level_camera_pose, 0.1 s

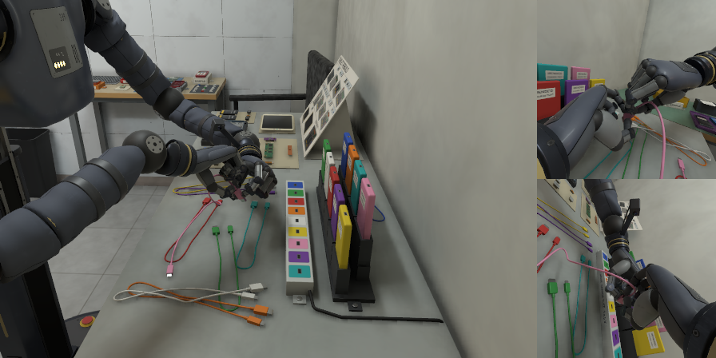R -61 386 745, 57 82 8, 42 -37 83, 0, tips 15 38 106, 19 53 109, 7 44 65, -10 40 58, -21 41 53. L -55 406 737, -32 48 -82, -69 47 55, 4, tips 18 -34 107, 20 -60 108, 6 -45 63, -10 -43 56, -22 -42 51. Base. Camera 1265, 0 44 90, 100 -1 0
R485597436557582508542463583000t500500500i500500500m500500500r500500500l500500500 L486601434468548418431547555004t500500500i500500500m500500500r500500500l500500500 B500500500

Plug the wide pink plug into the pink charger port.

Rt503501498i500502496m500500506r500500502l501498503 L486601435468548418431547555000t502483490i503518488m500500501l501501501
